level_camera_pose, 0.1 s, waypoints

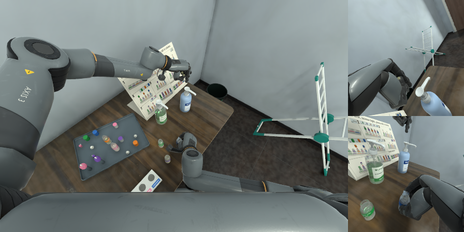R 30 657 270, -38 90 24, 50 -2 87, 21, tips 17 27 123, 25 66 125, 6 64 124, -14 43 57. L 61 487 540, 29 95 10, -90 31 -32, 0, tips 23 -44 81, 23 -47 124, 6 -44 75, -13 -40 67. Base. Head 0 57. Camera 726, 0 84 55, 100 0 0
R508664317462590524550498587021t500500500i500500500m500500500r500500500 L515622385529595510410531468000t500500500i500500500m500500500r500500500 B500500500 E500500

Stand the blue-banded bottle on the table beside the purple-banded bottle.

R506666315462589524550498587007t502521493i499486495m500492497r500499500 L515622385529595510411531467000t501500499i500499501 E496497
